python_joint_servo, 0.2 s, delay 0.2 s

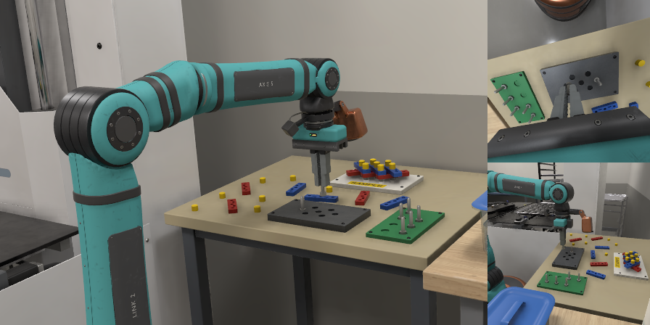R joints -6 -3 99 -1 84 -7, 621 53 99, 0 -1 -100, -21 98 -1, 6. Camera -495 -1001 549, 63 74 -25, 74 -66 -8
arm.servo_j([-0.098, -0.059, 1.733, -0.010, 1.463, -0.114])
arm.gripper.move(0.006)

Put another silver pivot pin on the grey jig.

arm.servo_j([-0.186, -0.055, 1.803, -0.002, 1.390, -0.025])
arm.gripper.move(0.000)
